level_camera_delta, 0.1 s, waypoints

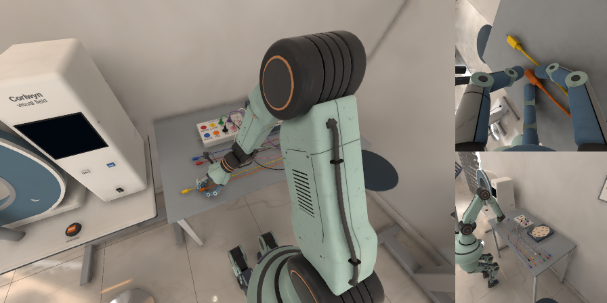R -104 612 283, -66 72 -24, 66 70 27, 21, tips 0 -20 147, 16 5 145, -17 7 146. Base. Head -22 52. Camera 629, 0 79 62, 100 0 0

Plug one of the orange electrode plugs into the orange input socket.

R498503500500500500493t500505500i496502501m504502501 B500500500 E502499
